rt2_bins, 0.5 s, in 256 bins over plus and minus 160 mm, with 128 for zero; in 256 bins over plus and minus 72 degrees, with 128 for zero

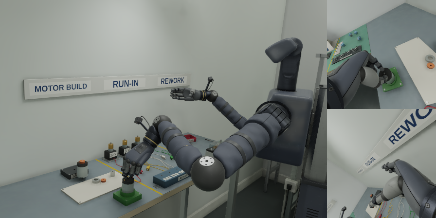R 596 -187 1144, 9 100 -1, 99 -9 9, 96, tips 15 -12 123, 21 106 124, 4 106 125, -13 107 122, -28 104 102. L 502 431 918, 24 -4 -97, -17 -99 0, 6, tips 15 -32 124, 16 -61 126, 6 -44 74, -10 -40 66, -21 -39 59. Base. Camera -36 1206 1374, 46 -86 -21, -88 -48 6

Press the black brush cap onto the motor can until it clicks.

0 128 128 128 128 128 128 0 128 128 128 128 128 128 128 128 128 128 128 128 128 128 128 128 128 128 128 128 128 255 128 122 127 129 134 126 128 128 127 128 128 127 128 128 127 128 128 128
